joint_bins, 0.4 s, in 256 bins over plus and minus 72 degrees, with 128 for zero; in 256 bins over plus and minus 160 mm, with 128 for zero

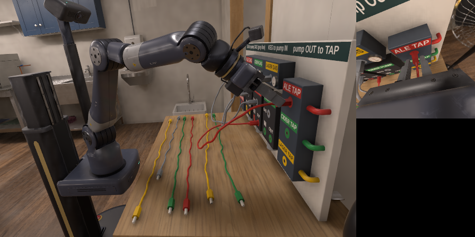R joints 33 36 48 30 55 -40, 672 -288 265, 77 -1 -64, -2 -100 0, 26. Torso joints 352. Base. Camera 490 -758 404, -10 94 -34, 99 7 -10

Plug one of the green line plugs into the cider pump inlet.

131 115 144 127 123 130 71 128 128 128 128
